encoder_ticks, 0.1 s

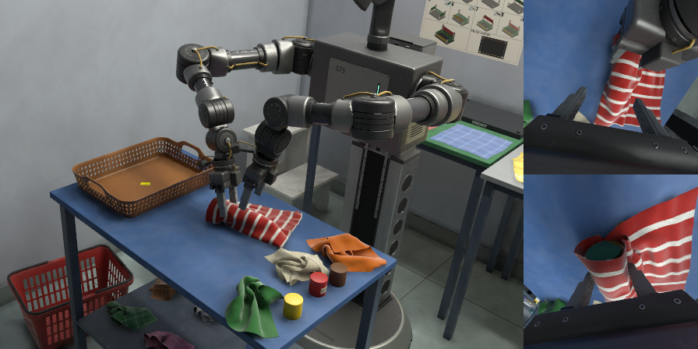R joints 91 29 -108 103 -52 -4 53, 529 -120 43, 11 32 -94, -94 -29 -21, 59. L joints 98 4 -101 89 -66 5 103, 532 -34 123, 7 -23 -97, -96 -29 0, 84. Torso joints 706. Base. Camera 1591 918 947, -67 -58 -47, -68 73 7
3078,2378,814,3221,1454,2001,2654,59,3160,2092,898,3056,1298,2102,3219,84,706,0,0,2048

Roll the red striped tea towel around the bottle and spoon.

3079,2377,815,3221,1453,2002,2656,49,3160,2092,898,3057,1298,2102,3218,84,706,0,0,2048
